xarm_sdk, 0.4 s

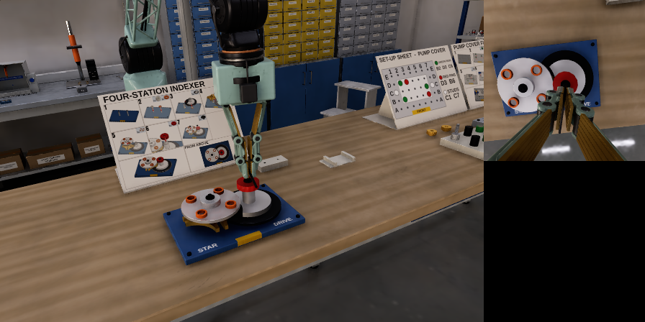R 822 92 144, 0 0 -100, 23 97 0, 4. Camera 1469 -189 494, -84 34 -43, 41 91 -6
arm.set_servo_cartesian([822.5, 91.6, 144.4, 179.9, 0.0, 166.9])
arm.set_gripper_position(20)

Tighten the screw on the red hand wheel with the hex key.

arm.set_servo_cartesian([821.0, 88.4, 141.6, 179.9, -0.1, 152.7])
arm.set_gripper_position(0)
